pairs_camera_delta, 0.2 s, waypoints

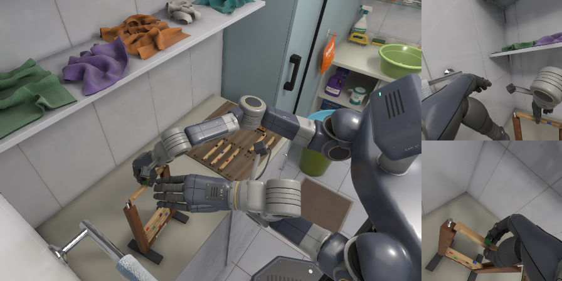R -208 136 896, -4 77 64, -88 -33 35, 10, tips 15 34 124, 24 59 125, 7 59 125, -10 43 56, -22 42 51. L -67 111 643, -55 19 81, 83 23 50, 96, tips 15 12 123, 21 -106 124, 4 -106 125, -13 -107 122, -28 -104 102. Base. Camera 1852, 0 -71 -70

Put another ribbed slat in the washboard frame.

R: position x=+0 y=+3 z=+3 rotation rx=+1.6 ry=+0.1 rz=-0.1 grip=-10 thumb thumb_x=+2 thumb_y=+12 thumb_z=-4 index index_x=-1 index_y=-5 index_z=-2 middle middle_x=-1 middle_y=-6 middle_z=-3 ring ring_x=+0 ring_y=-1 ring_z=+0 little little_x=+1 little_y=+0 little_z=+0 | L: position x=+0 y=+0 z=+0 | base forward=+0 left=+0 turn_left=+0.0
